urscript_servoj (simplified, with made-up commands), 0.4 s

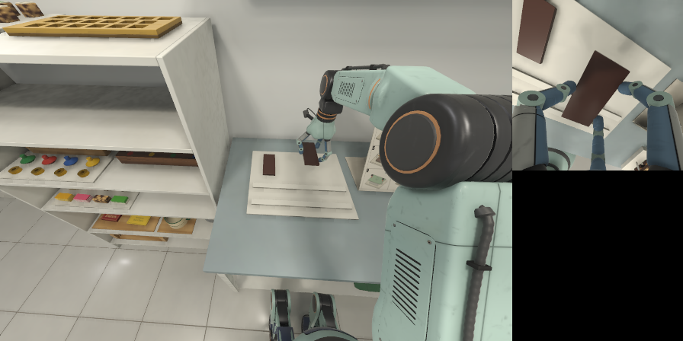R joints -3 26 72 0 70 93, 558 32 941, 0 1 -100, 1 -100 -1, 70, tips 0 -44 147, 36 22 147, -36 23 146. Torso joints 154. Base. Camera 59 216 1400, 64 5 -76, 8 -100 0
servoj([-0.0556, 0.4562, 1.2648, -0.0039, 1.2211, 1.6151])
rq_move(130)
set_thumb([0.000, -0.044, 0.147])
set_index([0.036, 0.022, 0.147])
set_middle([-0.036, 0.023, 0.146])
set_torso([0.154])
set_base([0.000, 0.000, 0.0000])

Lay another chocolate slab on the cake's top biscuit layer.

servoj([0.1413, 0.2677, 1.5657, 0.0341, 1.1118, 1.6474])
rq_move(158)
set_thumb([0.000, -0.037, 0.146])
set_index([0.031, 0.018, 0.146])
set_middle([-0.033, 0.018, 0.145])
